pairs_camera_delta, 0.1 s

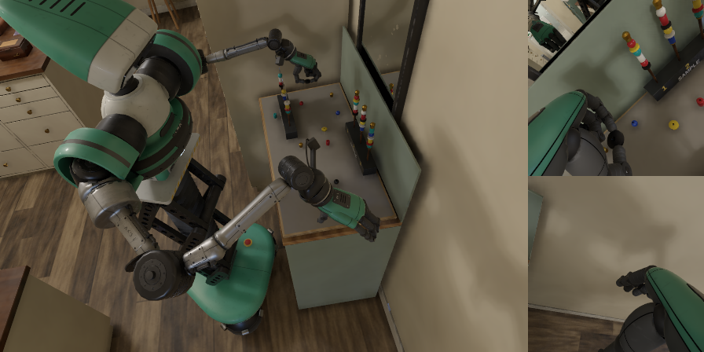R 193 109 783, 14 60 78, 96 10 -25, 96, tips 15 -12 123, 21 106 124, 4 106 125, -13 107 122, -28 104 102. L 177 -372 1337, 19 61 77, -98 6 19, 10, tips 17 -27 106, 18 -62 108, 7 -44 69, -10 -41 61, -22 -40 56. Base. Camera 1865, -14 -60 -78

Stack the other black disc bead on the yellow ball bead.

R: position x=+0 y=+0 z=+0 rotation rx=+0.0 ry=+0.0 rz=+0.0 | L: position x=-52 y=-21 z=-3 rotation rx=-0.1 ry=-0.4 rz=+0.4 grip=-3 thumb thumb_x=+0 thumb_y=-1 thumb_z=-1 index index_x=+0 index_y=+3 index_z=-1 middle middle_x=+0 middle_y=+0 middle_z=+1 ring ring_x=+0 ring_y=+0 ring_z=+0 little little_x=+1 little_y=+0 little_z=+1 | base forward=+0 left=+0 turn_left=+0.0
